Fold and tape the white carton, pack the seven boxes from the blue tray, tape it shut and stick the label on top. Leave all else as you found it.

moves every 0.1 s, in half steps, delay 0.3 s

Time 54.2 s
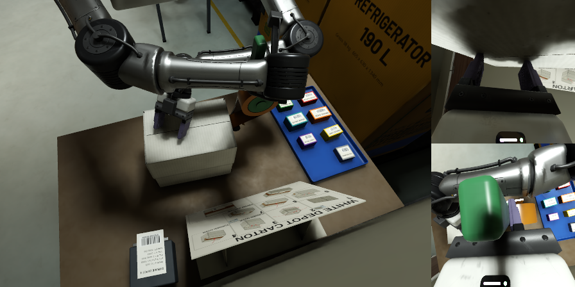C561 R526602357484565575598499521022e453578339 L470646339474578443591500458068e561607387

R493486499500500500500
R493490499503500496500
R492494498502500495500
R482498496502500495500
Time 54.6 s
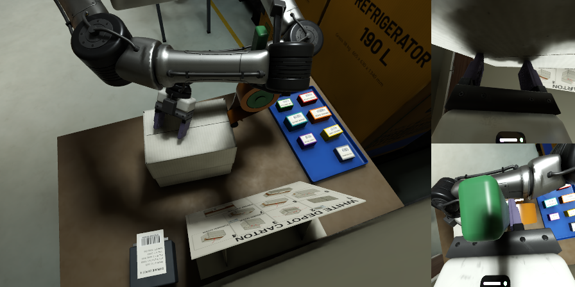C561 R525597357483565574598502521022e453575339 L470646339474578443591500458068e561607387

R469496494502500495500
R457496491502500495500
R449496489502500492500e438504474
R443498487502500492500
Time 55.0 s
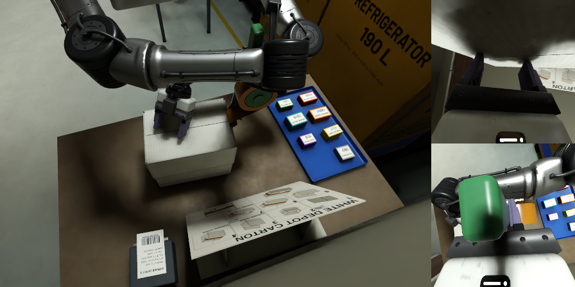C561 R522596356484565575598499521022e450576337 L470646339474578443591500458068e561607387

R446498488502500492500
R467498493
R487498498
hold
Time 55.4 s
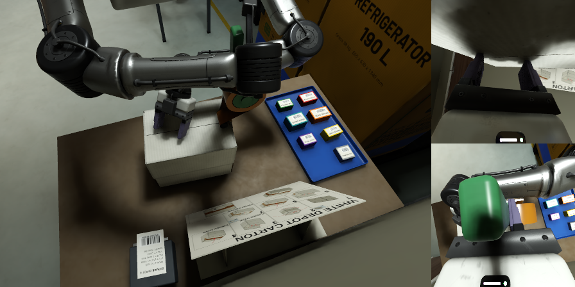C561 R514595354487564576598494521022e438577332 L470646339474578443591500458068e561607387

hold
L499498503502498499462
L498486508
L496484527
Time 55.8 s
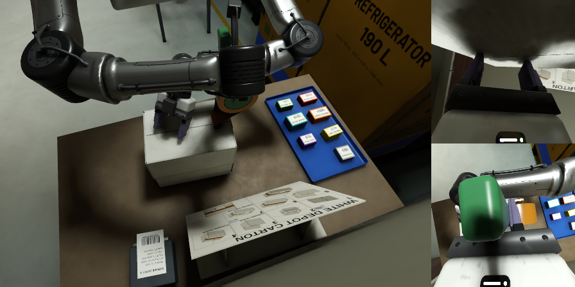C561 R508595353489564576597492521022e433578331 L470646339474578443591500458068e561607387

L497488549500502500500
L497494563e510508510
L497496565500502500500e507508510
L497496563500502500500
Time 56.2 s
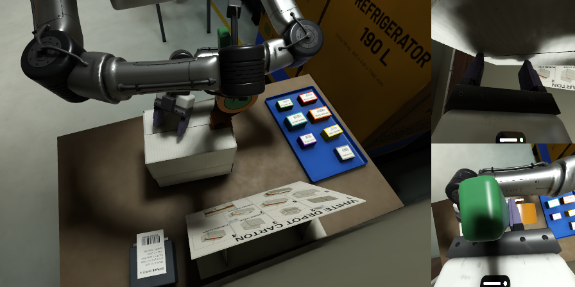C561 R508595353489564576597492521022e433578331 L470644341475579444591500459067e561607387

L497498558
L498506538
R495498498501500497500 L499516514
R460496490502500487500 L500522500
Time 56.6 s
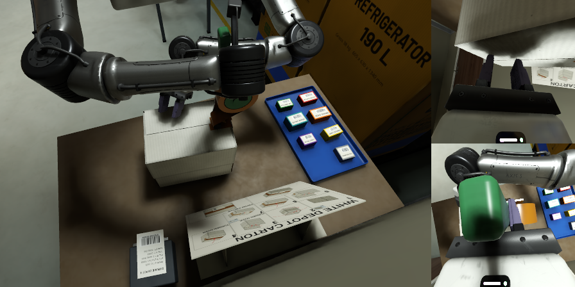C561 R508595353489564576597492521022e433578331 L469642354474579444590500457030e563609389

R423498483504500478500 L499522498
R399500477506500474500 L497514499
R397502478506498474500
R400504479507500471500
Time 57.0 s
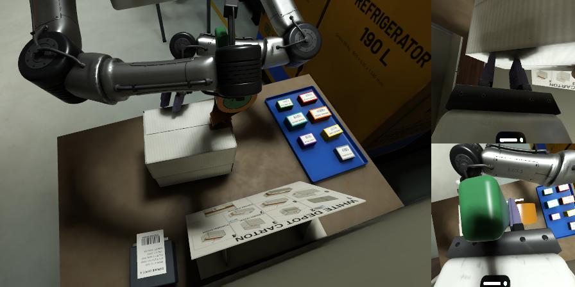C561 R507595353490564576597491521022e429579330 L469644359474579444590500457030e563612391

R400506479507500471500
R397510478507500471500e386524516
R400512479505498472500
R401516481505500472500
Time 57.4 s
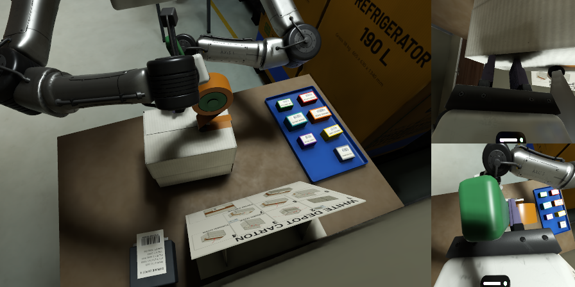C561 R484596348503561579593469520022e405586328 L469646359474579444590499457030e563612392

R403518480505500472500
R403522480507500471500
R403524480505498472500
R403526480505500475500
